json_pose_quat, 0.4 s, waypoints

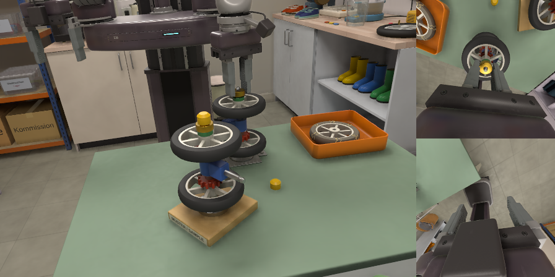R 349 -156 261, 0 0 -100, 0 -100 0, 94. L 390 267 176, 0 0 -100, 52 -85 0, 28. Camera 1057 308 394, -88 -16 -45, -13 99 -9
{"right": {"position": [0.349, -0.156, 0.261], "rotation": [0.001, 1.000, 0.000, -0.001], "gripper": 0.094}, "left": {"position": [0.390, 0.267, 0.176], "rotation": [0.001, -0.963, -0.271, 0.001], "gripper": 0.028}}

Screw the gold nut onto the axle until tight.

{"right": {"position": [0.348, -0.156, 0.261], "rotation": [0.001, 1.000, 0.000, 0.000]}, "left": {"position": [0.390, 0.267, 0.177], "rotation": [0.001, -0.893, -0.450, -0.003], "gripper": 0.043}}
